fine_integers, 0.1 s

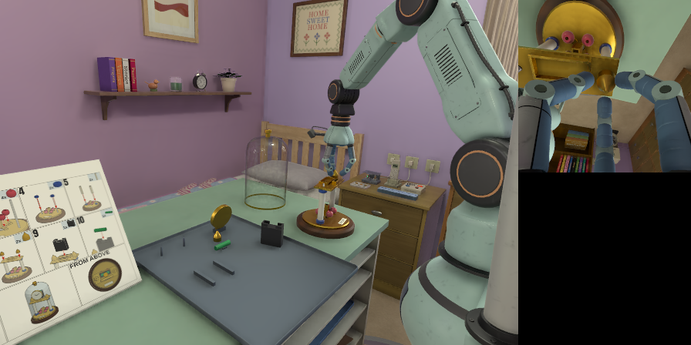R 439 -223 1027, 0 0 -100, -17 -98 0, 27, tips 0 -22 147, 19 11 147, -18 11 146. Base. Camera -68 681 1298, 66 -70 -27, -72 -69 3
43898,-22339,102746,31252,-2727,-17,2712,0,-2186,14684,1856,1090,14671,-1848,1058,14642,0,0,0

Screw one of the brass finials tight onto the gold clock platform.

43900,-22339,102746,31063,4372,0,2737,0,-2210,14687,1836,1081,14669,-1835,1040,14641,-17,20,0
